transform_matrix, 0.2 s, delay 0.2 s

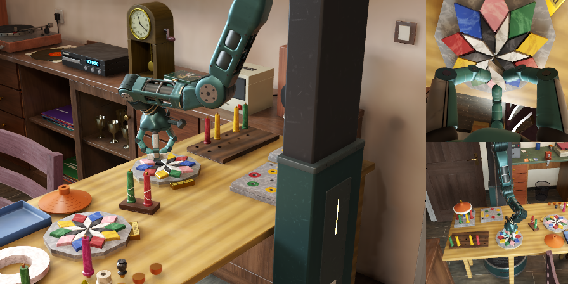R 433 43 889, 0 -1 -100, 23 97 -1, 23, tips 0 -20 136, 17 10 136, -17 10 136. Base. Camera -837 1210 1615, 62 -69 -37, -75 -67 0
matrix: -0.973 0.229 -0.003 0.433 0.229 0.973 -0.006 0.043 0.001 -0.007 -1.000 0.889; gripper: 0.023; thumb: 0.000 -0.020 0.136; index: 0.017 0.010 0.136; middle: -0.017 0.010 0.136
base: 0.000 0.000 0.000

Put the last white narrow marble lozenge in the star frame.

matrix: -0.967 0.254 -0.001 0.437 0.254 0.967 0.003 0.049 0.002 0.002 -1.000 0.882; gripper: 0.008; thumb: 0.000 -0.018 0.135; index: 0.012 0.006 0.133; middle: -0.014 0.008 0.134
